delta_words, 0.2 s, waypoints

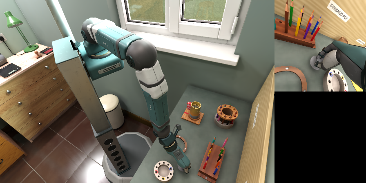R 118 820 307, 12 99 7, 47 0 -88, 10, tips 16 34 124, 21 60 125, 4 58 126. Base. Camera 850, -9 69 72, 99 13 0

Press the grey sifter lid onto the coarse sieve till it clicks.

R right 4 up 23 away 6 ccw 1 close 10t500511497i500494498m500495498 B500500500
